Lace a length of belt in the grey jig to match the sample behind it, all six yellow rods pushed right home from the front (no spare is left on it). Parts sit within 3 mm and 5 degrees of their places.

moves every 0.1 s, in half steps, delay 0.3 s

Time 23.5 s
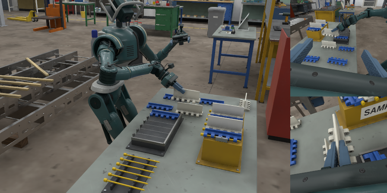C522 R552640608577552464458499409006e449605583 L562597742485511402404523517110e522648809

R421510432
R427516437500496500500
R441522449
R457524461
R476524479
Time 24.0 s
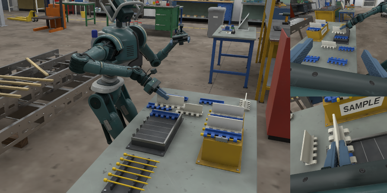C522 R530643590580552470465499406006e417592588 L562597742485511402404523517110e522648809

R488518489
R497510497
hold
hold
hold
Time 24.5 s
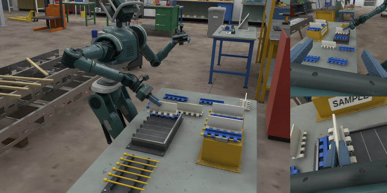C522 R524648585580552470465499406006e412589590 L562597742485511402404523517110e522648809

R500508500
R499520499
R499530499
R500532497
R499530499
R499524499
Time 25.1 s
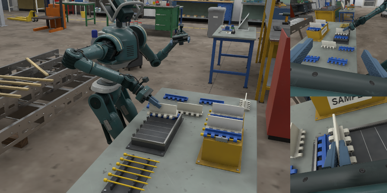C522 R524652584580552470465499406006e413590590 L562597742485511402404523517110e522648809

R499516499
R500510500
hold
hold
hold
